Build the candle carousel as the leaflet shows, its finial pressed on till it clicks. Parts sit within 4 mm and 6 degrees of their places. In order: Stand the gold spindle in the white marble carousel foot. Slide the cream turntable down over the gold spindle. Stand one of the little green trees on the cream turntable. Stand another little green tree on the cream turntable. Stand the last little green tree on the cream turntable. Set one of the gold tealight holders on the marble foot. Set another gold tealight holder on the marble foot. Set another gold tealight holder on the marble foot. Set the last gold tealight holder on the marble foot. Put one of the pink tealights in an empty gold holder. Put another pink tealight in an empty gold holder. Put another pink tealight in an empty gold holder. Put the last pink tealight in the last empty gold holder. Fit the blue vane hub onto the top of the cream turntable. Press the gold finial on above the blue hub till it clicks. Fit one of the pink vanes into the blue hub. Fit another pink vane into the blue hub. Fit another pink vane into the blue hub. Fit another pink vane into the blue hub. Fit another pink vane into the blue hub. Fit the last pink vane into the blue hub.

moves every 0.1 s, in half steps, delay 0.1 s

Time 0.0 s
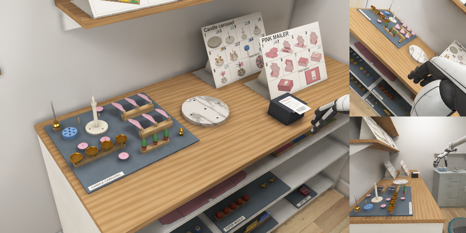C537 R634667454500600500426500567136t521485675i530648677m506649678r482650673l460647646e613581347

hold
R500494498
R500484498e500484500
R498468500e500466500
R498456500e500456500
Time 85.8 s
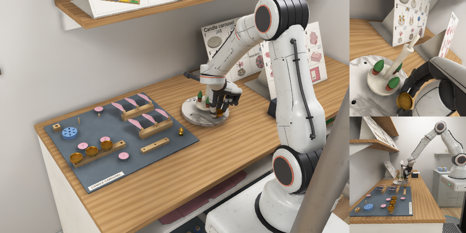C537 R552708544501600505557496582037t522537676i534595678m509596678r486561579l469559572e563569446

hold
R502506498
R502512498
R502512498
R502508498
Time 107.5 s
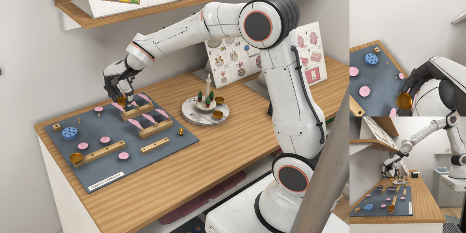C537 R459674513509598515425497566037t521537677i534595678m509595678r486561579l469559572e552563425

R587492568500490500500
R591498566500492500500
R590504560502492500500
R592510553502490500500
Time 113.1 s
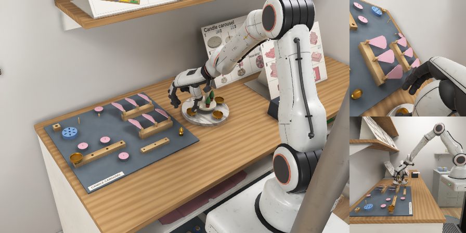C537 R513701540503599514409497542055t522528677i534604678m509605678r486558588l469556582e567569448

R413486434496484502500r500500503
R409490430494482503500r500500503
R409492428494484503500r500500503
R409492428494484503500r500500503l500500501
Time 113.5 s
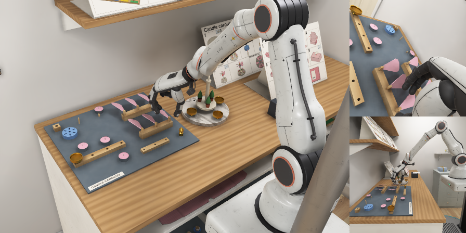C537 R493699526501599511405498531055t522528677i534604678m509605678r486558592l470555584e560568443

R411496430496484502500r500499502
R409498430496484502500
R409498430494484503500
R409498430494484503500
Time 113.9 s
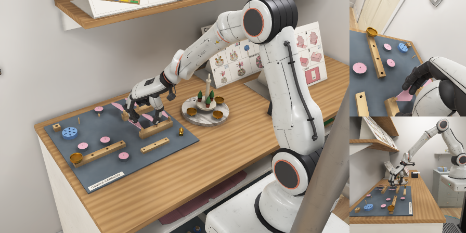C537 R472698511500600508402498520055t522528677i534604678m509605678r486557594l469555585e553569440

R409500428494486503500
R413500430494486505500
R411500428496484504500
R409502428496486502500
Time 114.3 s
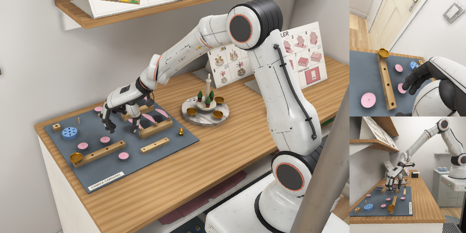C537 R452699495498600504400498508055t522528677i534604678m509605678r486557594l469555585e544571437

R411504430496486502500
R413504432494486503500
R415504434494488503500
R424506441496492502500
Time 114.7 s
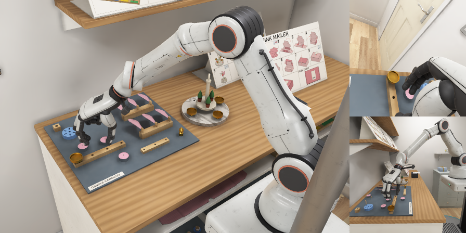C537 R432700480499600501400499498055t522528677i534604678m509605678r486557594l469555585e534577435

R435510448498494504500
R452512460
R467510473
R483506488500500502500
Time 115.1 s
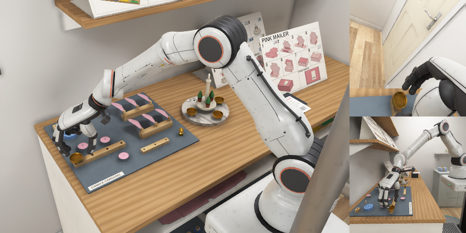C537 R421703472498600500400498495055t522528677i534604678m509605678r486557594l469555585e528580433

R496500496
hold
hold
R502498500
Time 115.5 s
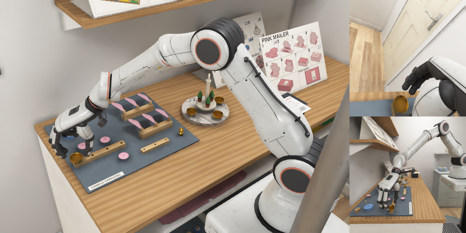C537 R419704471498600500400498495055t522528677i534604678m509605678r486557594l469555585e527581433

hold
R504498502
hold
hold
hold
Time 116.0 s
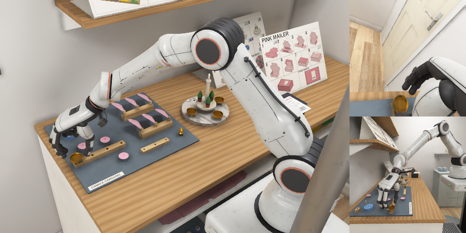C537 R419704471497600500400497495055t522528677i534604678m509605678r486557594l469555585e527581433

R502512500
R502524500498498500500
R502526500
R502518500
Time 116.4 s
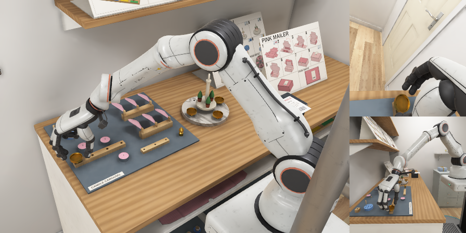C537 R419707471498600499400498495055t522528677i534604678m509605678r486557594l469555585e525584434

hold
hold
hold
hold
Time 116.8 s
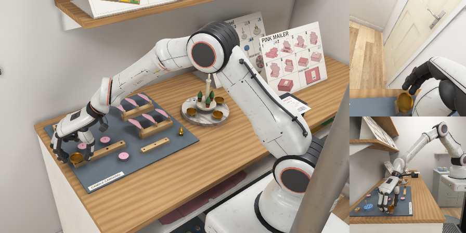C537 R419709471497600499400497495055t522528677i534604678m509605678r486557594l469555585e525584435

Rt500504500i500497500m500497500
Rt500506500i500495500m500495500
Ri500495500m500495500
Rt500505500i500495500m500495500
Rt500504500i500495500m500495500
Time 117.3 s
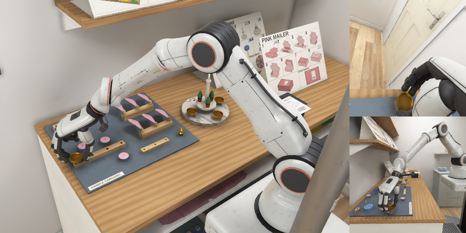C537 R419709471497600499400497495043t522534677i534599678m509599678r486557594l469555585e525584434

Rt499504500i500495500m500495500
Rt499500500i500495500m500499500
Rt500503499i499499500m500498499
Rt501508498i499498499m500497498r500500498l501500498
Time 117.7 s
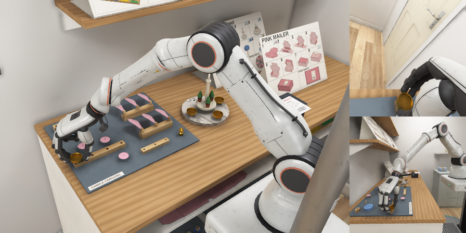C537 R419709471497600499400497495039t521535677i534594678m509596678r486557594l469555585e525584434

Rt501513497i499497499m499495498r500500496l501501496
Rt501510498r500500496
R504488500r500500496l501501496
R502478500r500500496l501501496
